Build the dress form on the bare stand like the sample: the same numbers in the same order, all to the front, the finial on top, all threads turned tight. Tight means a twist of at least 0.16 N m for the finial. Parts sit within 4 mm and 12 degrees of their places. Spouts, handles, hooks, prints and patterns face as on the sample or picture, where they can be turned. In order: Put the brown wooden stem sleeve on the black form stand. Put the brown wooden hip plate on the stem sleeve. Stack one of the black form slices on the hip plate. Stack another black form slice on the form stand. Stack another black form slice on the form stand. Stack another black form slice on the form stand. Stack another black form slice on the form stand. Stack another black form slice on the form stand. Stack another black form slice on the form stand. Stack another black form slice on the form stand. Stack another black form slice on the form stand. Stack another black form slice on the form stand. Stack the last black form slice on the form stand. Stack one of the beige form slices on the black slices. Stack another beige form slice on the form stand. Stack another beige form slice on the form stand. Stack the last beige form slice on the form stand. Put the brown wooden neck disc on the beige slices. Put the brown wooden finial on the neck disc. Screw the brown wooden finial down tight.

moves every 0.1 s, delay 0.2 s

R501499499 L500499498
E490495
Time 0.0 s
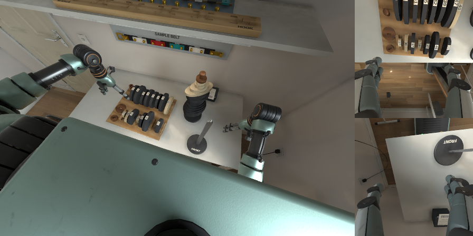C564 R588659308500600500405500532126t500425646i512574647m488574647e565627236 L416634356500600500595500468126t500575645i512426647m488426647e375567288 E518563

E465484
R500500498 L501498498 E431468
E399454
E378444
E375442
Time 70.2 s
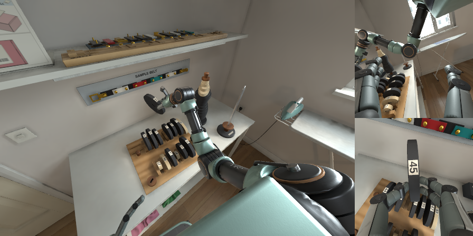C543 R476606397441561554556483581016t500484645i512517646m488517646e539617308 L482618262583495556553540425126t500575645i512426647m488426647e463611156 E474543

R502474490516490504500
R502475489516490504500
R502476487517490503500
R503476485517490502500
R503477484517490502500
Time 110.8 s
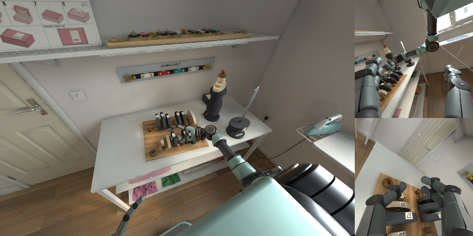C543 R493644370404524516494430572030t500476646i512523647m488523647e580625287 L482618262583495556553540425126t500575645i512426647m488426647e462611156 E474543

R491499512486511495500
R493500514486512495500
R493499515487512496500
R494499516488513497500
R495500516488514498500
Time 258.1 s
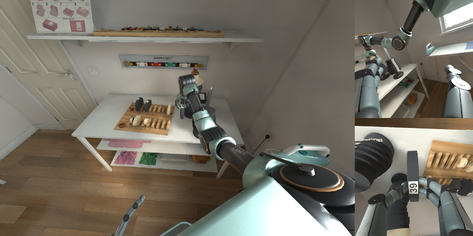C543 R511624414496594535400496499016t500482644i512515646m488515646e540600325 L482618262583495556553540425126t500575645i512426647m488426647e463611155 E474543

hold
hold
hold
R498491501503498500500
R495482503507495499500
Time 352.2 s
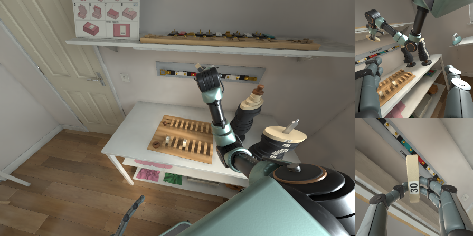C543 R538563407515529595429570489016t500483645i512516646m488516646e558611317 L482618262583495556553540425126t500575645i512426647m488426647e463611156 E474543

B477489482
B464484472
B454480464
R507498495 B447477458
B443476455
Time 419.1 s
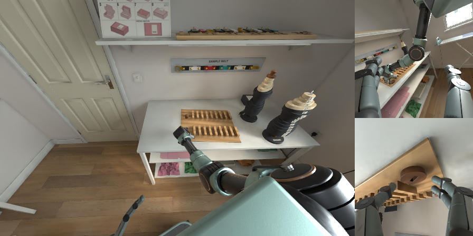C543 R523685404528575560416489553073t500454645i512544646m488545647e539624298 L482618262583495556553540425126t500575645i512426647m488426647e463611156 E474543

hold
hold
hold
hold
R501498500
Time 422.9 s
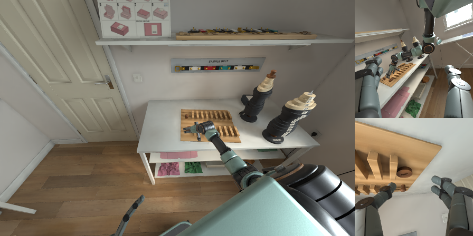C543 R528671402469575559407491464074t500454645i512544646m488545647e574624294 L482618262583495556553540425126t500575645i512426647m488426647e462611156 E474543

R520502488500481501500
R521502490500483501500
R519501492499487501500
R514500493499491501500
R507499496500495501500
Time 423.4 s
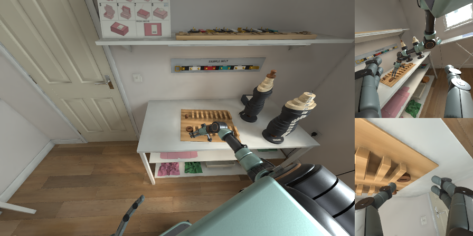C543 R537673397452575546424490435074t500454645i512544646m488545647e587618294 L482618262583495556553540425126t500575645i512426647m488426647e462611156 E474543

R502499498
hold
hold
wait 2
R499499499
hold
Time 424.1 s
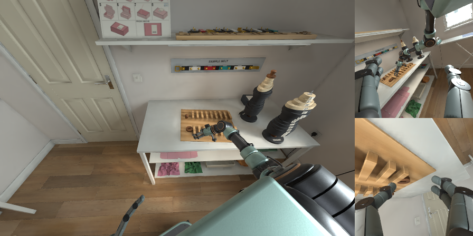C543 R541673395447574541430489429074t500454645i512544646m488545647e591616295 L482618262583495556553540425126t500575645i512426647m488426647e462611156 E474543

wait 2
B500496503
B500485512
B501469525
R503501500 B502455536
B502446543
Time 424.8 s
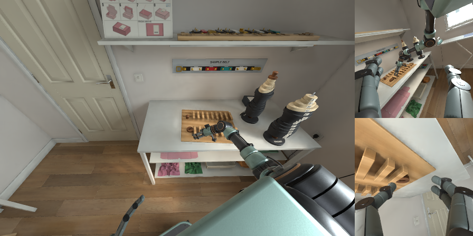C543 R542672396447574541430490429074t500454645i512544646m488545647e592616295 L483618262583494556553540425126t500575645i512426647m488426647e462611157 E474543

B502443546
B502446544
B502453538
B501466528
B501483515
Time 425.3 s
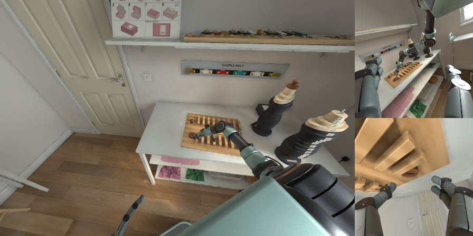C543 R540674395447574541430489429074t500454645i512544646m488545647e588616292 L482618262583495556553540425126t500575645i512426647m488426647e457611155 E474543

hold
R496497497500500499500
hold
hold
R504500501
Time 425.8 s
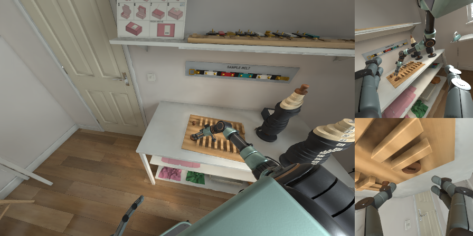C543 R541673395447575541430489429074t500454645i512544646m488545647e591616295 L482618262583494556553540425126t500575645i512426647m488426647e462611155 E474543

hold
hold
hold
R497499499
R493505504
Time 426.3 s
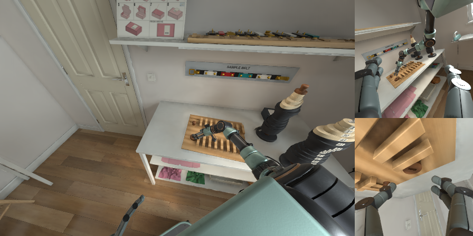C543 R541673395447575541430489429074t500454645i512544646m488545647e590616295 L482618262583495556553540425126t500575645i512426647m488426647e462611156 E474543

R488513510
R486522512
R488527510
R492525505
R497519500
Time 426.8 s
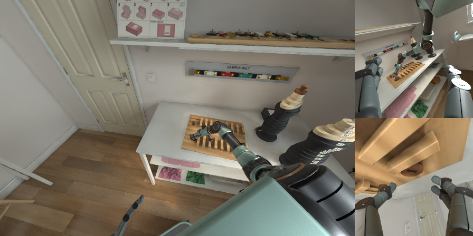C543 R536680399447575540430489429074t500454645i512544646m488545647e583618298 L482618262583495556553540425126t500575645i512426647m488426647e462611156 E474543

R501509498
R501502498
R500499499
hold
Rt500504500i500495500m500496500
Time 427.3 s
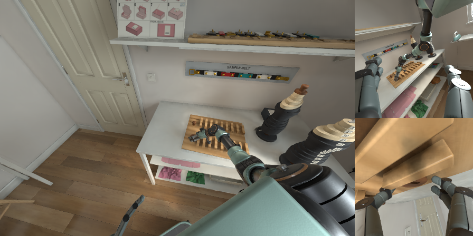C543 R535687400447575541430489429074t500454645i512544646m488545647e577619301 L482618262583495556553540425126t500575645i512426647m488426647e462611156 E474543

R499500500t500512500i500488500m500488500
R500501500t500512500i500488500
R500501499t500498500i500488500m500488500
Rt500501500i500501500m500501500
Rt500506499i500499500m500500499
Rt500514498i500496499m500497499
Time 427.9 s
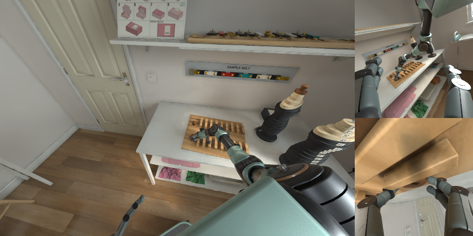C543 R535688401447575541430489429057t500461646i512535646m488535647e576619302 L482618262583495556553540425126t500575645i512426647m488426647e462611156 E474543

Rt500516497i500492498m500493498
Rt500517497i500488498m500489498
Rt500516497i500485497m500490498
Ri500484497m500493499
Ri500483497
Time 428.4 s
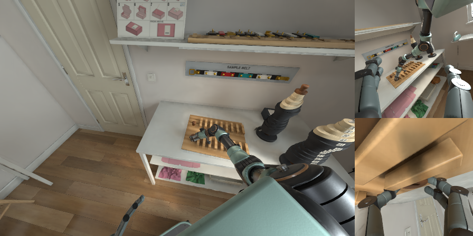C543 R535688400447575540430489429049t500465645i512534646m488528645e576619301 L482618262583495556553540425126t500575645i512426647m488426647e462611156 E474543

R499497499500501499500
R499489499
R499478499500500500500
R499465499
R497454501500499501500
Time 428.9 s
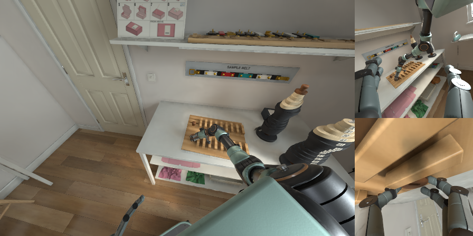C543 R535687400448575541430489430045t500467645i512535647m488521644e577619301 L482618262583495556553540425126t500575645i512426647m488426647e462611156 E474543

R491450504500499503500
R485448508500498504500
R483448510500497505500
R484449510500497505500
R485449509500496504500
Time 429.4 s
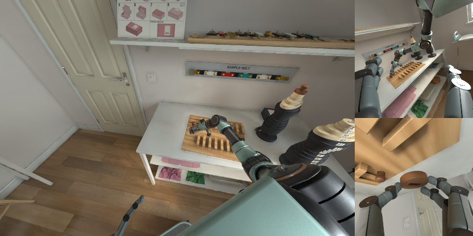C543 R531664402445573540431487428044t500467645i512535647m488521644e583616302 L482618262583495556553540425126t500575645i512426647m488426647e462611156 E474543

R487447509500496504500
R490447509500496503500
R492448508501496502500
R494445509501496502500
R498446508501496501500
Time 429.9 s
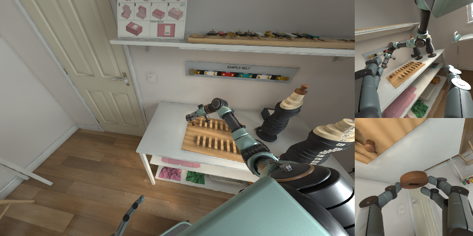C543 R524638408437569536437482424044t500467645i512535647m488521644e582610311 L482618262583495556553540425126t500575645i512426647m488426647e462611156 E474543

R501445508501497501500
R504447508502497500500
R509447509
R513448510502498499500
R517450510502499498500
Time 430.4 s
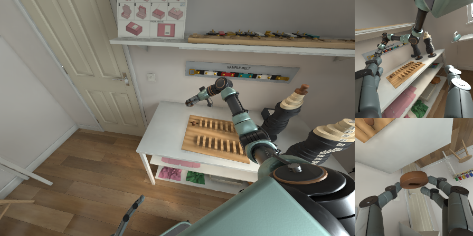C543 R524609413434567533443483420044t500467645i512535647m488521644e580599321 L482618262583495556553540425126t500575645i512426647m488426647e462611156 E474543

R521453510502500498500
R525456510502500498500
R526462509501501498500
R522472506501501498500
R516481504501501498500
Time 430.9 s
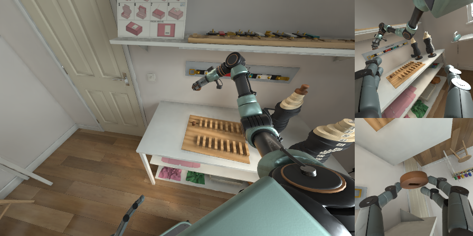C543 R534584419435568534444487419044t500467645i512535647m488521644e579584331 L482618262583495556553540425126t500575645i512426647m488426647e462611155 E474543

R508490501
R502496500
hold
hold
B500500499
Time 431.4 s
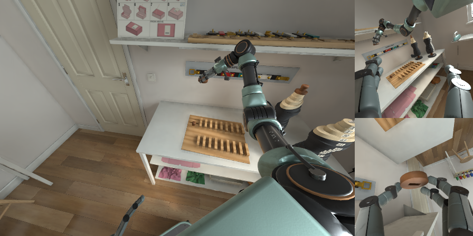C543 R541576421437570535442489419044t500467645i512535647m488521644e579577333 L482618262583495556553540425126t500575645i512426647m488426647e462611155 E474543

B497497492
B492492480
B485485465
B479480452
B474476441
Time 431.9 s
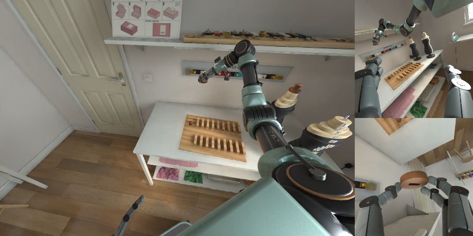C543 R542576421438570535442489419044t500467645i512535647m488521644e579577334 L483618261583494556553539425126t500575645i512426647m488426647e464611155 E474543

B470473432
B468471426
B468471426
B469472426
B470473430
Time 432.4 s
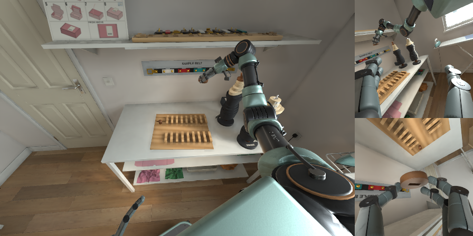C543 R541576421437570535442489419044t500467645i512535647m488521644e573578335 L482618261583495556553540425126t500575645i512426647m488426647e462611154 E474543

B474476438
B478479448
B483484459
B489489473
B495495488
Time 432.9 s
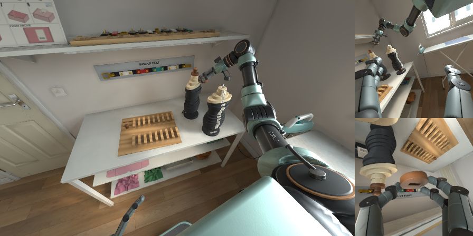C543 R541576421437569535442489419044t500467645i512535647m488521644e575578335 L482618262583495556553540425126t500575645i512426647m488426647e460611155 E474543

hold
Rt500512498i500481496
hold
hold
hold
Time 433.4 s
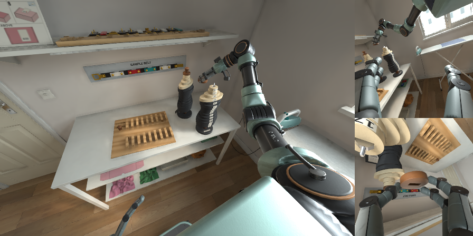C543 R541576421437570535442489419044t500467645i512535647m488521644e579578333 L482618262583495556553540425126t500575645i512426647m488426647e462611155 E474543

hold
hold
hold
R506493501
R515488504500501499500
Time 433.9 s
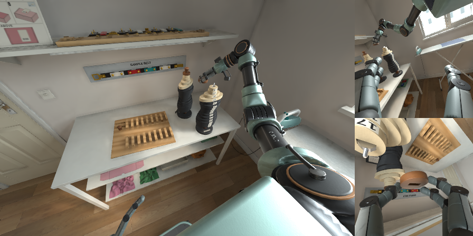C543 R541576421437570535442489419044t500467645i512535647m488521644e579578333 L482618262583495556553540425126t500575645i512426647m488426647e462611156 E474543

R526485507499502498500
R532485508499503497500
R533489507498502497500
R529494506498502497500
R521499504498501497500
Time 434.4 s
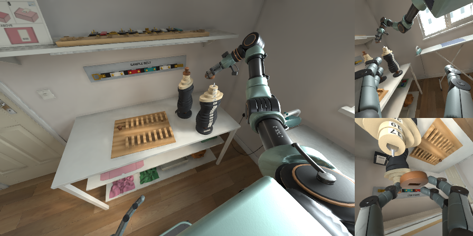C543 R551571425440571536440489421044t500467645i512535647m488521644e579570335 L482618262583495556553540425126t500575645i512426647m488426647e462611155 E474543

R512501502
R505500500499500499500
hold
hold
hold
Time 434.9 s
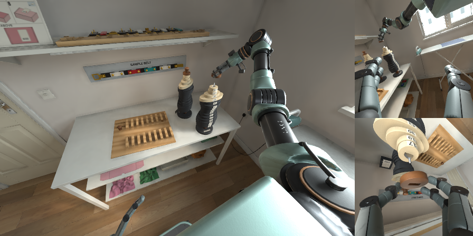C543 R561571427443575534439489422044t500467645i512535647m488521644e579561337 L482618262583495556553540425126t500575645i512426647m488426647e462611155 E474543

hold
hold
R499498498
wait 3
R500508498
R501518499
R501522500500500501500
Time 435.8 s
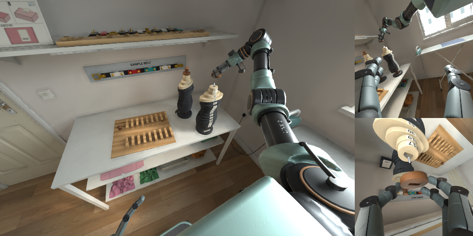C543 R561571427443575534439489422044t500467645i512535647m488521644e579561337 L482618262583495556553540425126t500575645i512426647m488426647e462611155 E474543

R500518500499500501500
R500510500
hold
hold
R499498497
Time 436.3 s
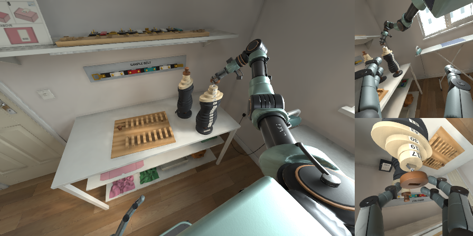C543 R562580428442575533439487422044t500467645i512535647m488521644e580566336 L482618262583495556553540425126t500575645i512426647m488426647e462611155 E474543

hold
hold
R499500499
R499502499500499500500
R499506498
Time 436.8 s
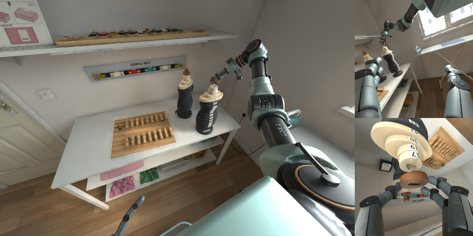C543 R562580428442575533439487422044t500467645i512535647m488521644e580566336 L482618262583495556553540425126t500575645i512426647m488426647e462611155 E474543

R499509498
R500510498
R500509499
R500508498
R499505498
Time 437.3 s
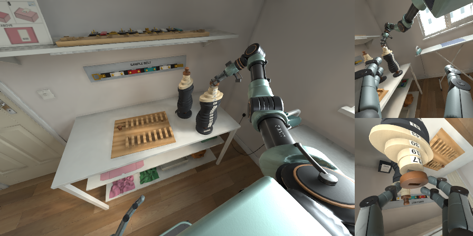C543 R562585428442575533439487421044t500467645i512535647m488521644e580568335 L482618262583495556553540425126t500575645i512426647m488426647e462611155 E474543

R499504498
R499504498
hold
hold
hold
